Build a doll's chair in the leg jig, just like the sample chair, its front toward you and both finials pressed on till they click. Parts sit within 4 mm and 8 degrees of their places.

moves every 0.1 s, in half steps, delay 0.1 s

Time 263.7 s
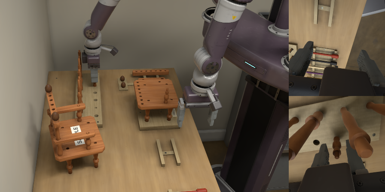C538 R458719561501600500485500599036e498603557 L552684456500600500599500514090e574560461

R503520501
R502508499499500503464
hold
hold
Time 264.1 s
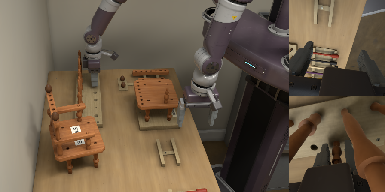C538 R458724561500600500485500599018e498608558 L552684456500600500599500514090e574560461

hold
R503494501
R503474501
R503450498
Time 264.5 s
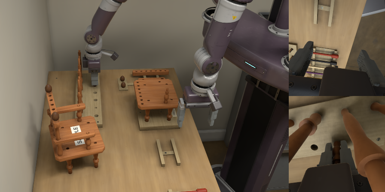C538 R458723561500600500485500599016e498608558 L552684456500600500599500514090e574560461

R515430490
R530420476
R554424452
R574430432
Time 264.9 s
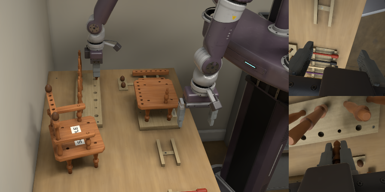C538 R462709557498600500485500599016e500595556 L552684456500600500599500514090e574560461

R587436422
R591436420
R594440425
R601446435
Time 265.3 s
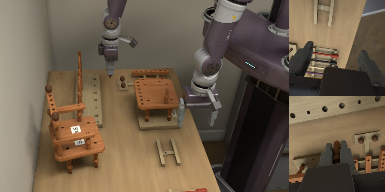C538 R478696541498600500485499599016e507576545 L552684456500600500599500514090e574560461

R615460459
R626476483
R632492503
R629500513501500497500
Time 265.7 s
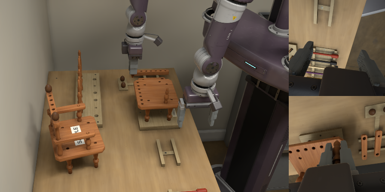C538 R502689534498600500485500599016e516564538 L552684456500600500599500514090e574560461

R613504518
R591506516
R560514510
R534518504
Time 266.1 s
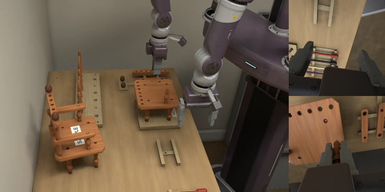C538 R523690537499600500485500599016e520562535 L552684456500600500599500514090e574560461

R514512501
R507504501
hold
R503498501
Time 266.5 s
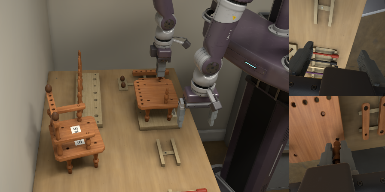C538 R526693537500600500485500599016e519566534 L552684456500600500599500514090e574560461

hold
R503502501
R504508503
R504510503
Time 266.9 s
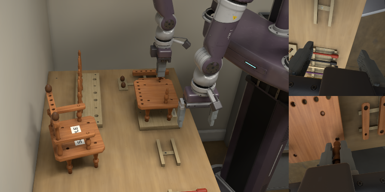C538 R526693537500600500485500599016e518566534 L552684456500600500599500514090e574560461

R503510501
R503510501
R503510501
R503510501
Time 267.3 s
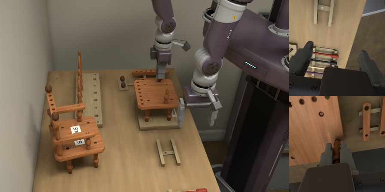C538 R526696537500600500485500599016e517569533 L552684456500600500599500514090e574560461

R503508501
R503504501
hold
hold
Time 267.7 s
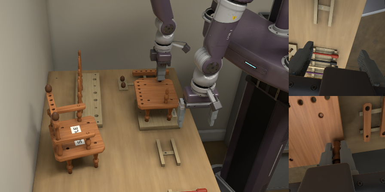C538 R526698537500600500485500599016e516571533 L552684456500600500599500514090e574560461

hold
R502498499500500500516
hold
hold
hold
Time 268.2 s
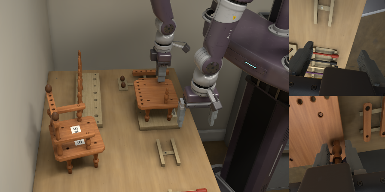C538 R526698537500600500485500599032e516571533 L552684456500600500599500514090e574560461

R503488501
R503466501
R503440501
R503422501e559418520
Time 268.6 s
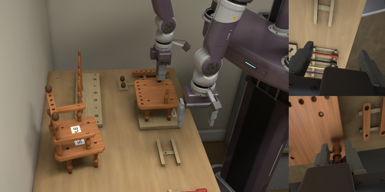C538 R526695537500600500485500599032e517568534 L552684456500600500599500514090e574560461

R492426502500494500497e565426526
R475450505500484500500
R446476509500470500500
R412496514501452497500
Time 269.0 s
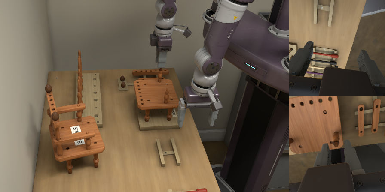C538 R524681538499600500480500598029e528553539 L552684456500600500599500514090e574561462

R387506519501438497500
R378508519500434500500
R376508520499432503500
R377506522499430503500
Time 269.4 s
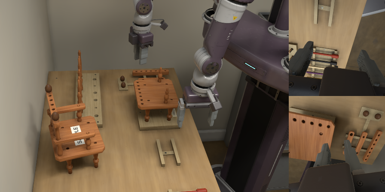C538 R502681542501600500443501582029e522556544 L552684456500600500599500514090e574561461

R375506521501430502500
R376508520501430502500
R376510520499430503500
R376508520499432503500
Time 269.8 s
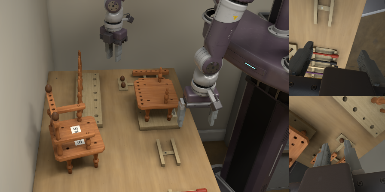C538 R476683546501600500411501545029e513566549 L552684456500600500599500514090e574561462

R384506518499436503500
R400506517499444503500
R421506514500456504500
R445504508500468504500
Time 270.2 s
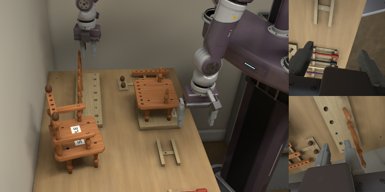C538 R452685551502600499400502501029e504580552 L552684456500600500599500514090e574560462

R470500503502480503500
R489498501501492502500
hold
hold
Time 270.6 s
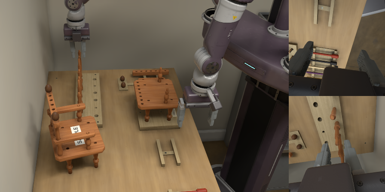C538 R444685552501600500401501485029e501588552 L552684456500600500599500514090e574560462

R502518499
R502540499
R503552498
R503550498
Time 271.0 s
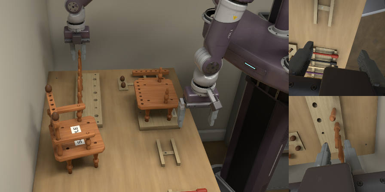C538 R444690552501600500401501485029e500591552 L552684456500600500599500514090e574561462

R502542499
R502532499
R503518501
R504508500499500503471
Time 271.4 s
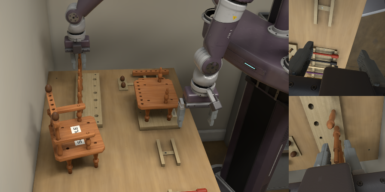C538 R444699552501600500401501485029e499599552 L552684456500600500599500514090e574560462

hold
hold
hold
R502494499
R502476499
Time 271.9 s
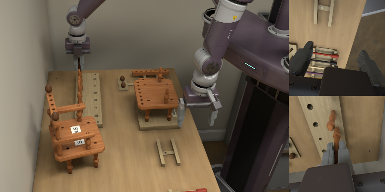C538 R444701552500600500401500485010e499599552 L552684456500600500599500514090e574560462

R505454497
R513436491
R524430478
R545438452501500497500
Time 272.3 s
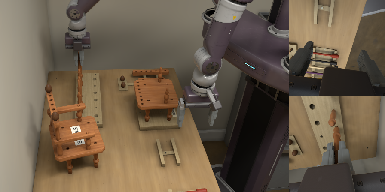C538 R445693552499600499401499486010e500592552 L552684456500600500599500514090e574560462

R565452427
R580458413
R584460408
R586460407
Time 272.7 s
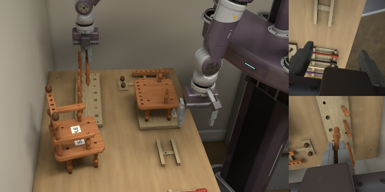C538 R456682538499600500401499486010e507576544 L552684456500600500599500514090e574561462

R584460408
R582460409
R584460408
R585460410
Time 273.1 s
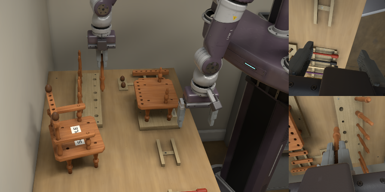C538 R472675519499600500401499486010e517564533 L552684456500600500599500514090e574561462

R590464414
R600472433
R608480456
R603492484
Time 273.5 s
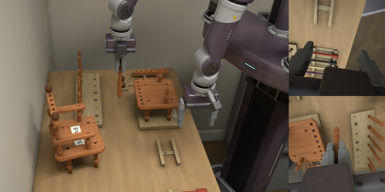C538 R490668502499600500401499486010e529556524 L552684456500600500599500514090e574561462

R589502503
R558512509
R531518506
R514514501
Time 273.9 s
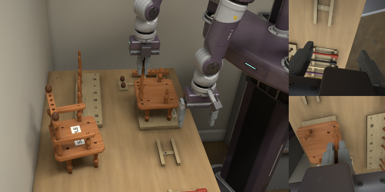C538 R508668500500600499401500486010e538551522 L552684456500600500599500514090e574561462

hold
hold
hold
hold
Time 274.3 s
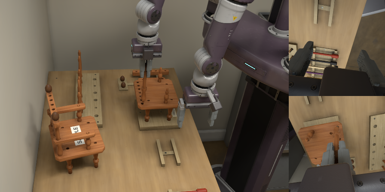C538 R509670500500600500401500486010e537552522 L552684456500600500599500514090e574561462

R501500502
R498504501
R497508502
R498508501501500502500
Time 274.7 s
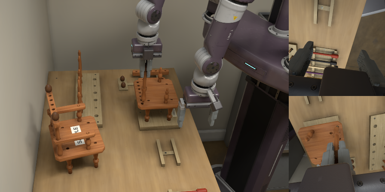C538 R509670500500600500401500486010e537552522 L552684456500600500599500514090e574561462

R500508500
R502506499
R503504501
R501504502
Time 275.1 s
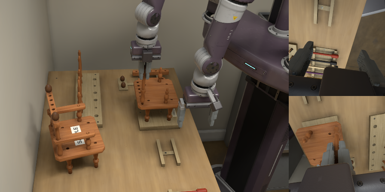C538 R508672500500600500401500485010e536553521 L552684456500600500599500514090e574561462

R501508502
R503510501
R503508501
R503504501
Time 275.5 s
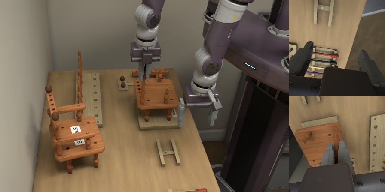C538 R508674500500600500401500486010e535554520 L552684456500600500599500514090e574561462

hold
hold
hold
R501498502500500500516
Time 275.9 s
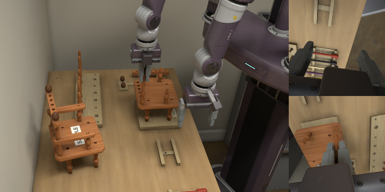C538 R508675500500600500401500485010e535555520 L552684456500600500599500514090e574561462

hold
hold
hold
R502486499
